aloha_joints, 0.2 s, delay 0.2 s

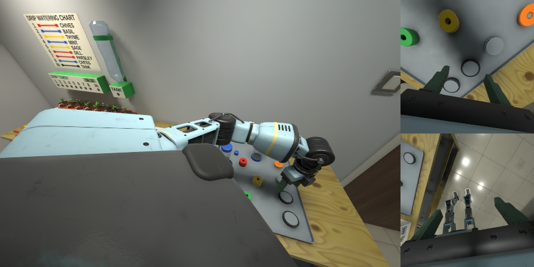R joints 106 39 -56 131 -71 115 -85, 325 -168 348, 0 0 -100, 0 -100 0, 110. L joints 90 30 -79 77 -107 88 -51, 564 193 91, -1 1 -100, 99 -13 -1, 74. Torso joints 459. Base. Head 66 39. Camera 116 78 606, 32 71 -63, 91 -41 0
[1.579, 0.525, -1.377, 1.352, -1.859, 1.535, -0.899, 0.67, 1.852, 0.683, -0.979, 2.279, -1.238, 2.014, -1.485, 1.00, 0.459, 0.000, 0.000, 0.000, 1.151, 0.686]

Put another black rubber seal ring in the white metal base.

[1.558, 0.452, -1.404, 1.247, -1.887, 1.484, -0.996, 0.67, 1.851, 0.683, -0.979, 2.280, -1.238, 2.014, -1.485, 1.00, 0.459, 0.000, 0.000, 0.000, 1.151, 0.686]
